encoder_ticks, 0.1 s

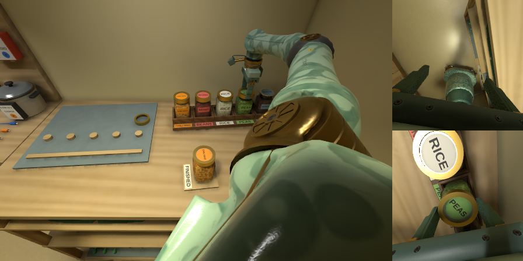R joints 43 92 -58 47 132 -92 -51, 242 -777 153, 0 0 -100, 52 -85 0, 72. L joints 62 -24 21 65 39 -163 65, 570 149 186, -3 0 -100, 0 -100 0, 110. Torso joints 401. Base. Head -59 45. Camera 88 -70 581, 36 -61 -70, -86 -51 0
2535,3095,1386,2582,3553,1000,1473,72,2755,1780,2287,2787,2490,193,2787,110,401,0,0,2048,1373,2556

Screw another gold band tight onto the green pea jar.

2524,3090,1396,2576,3554,992,1776,67,2755,1779,2288,2788,2490,192,2787,110,401,0,0,2048,1374,2556
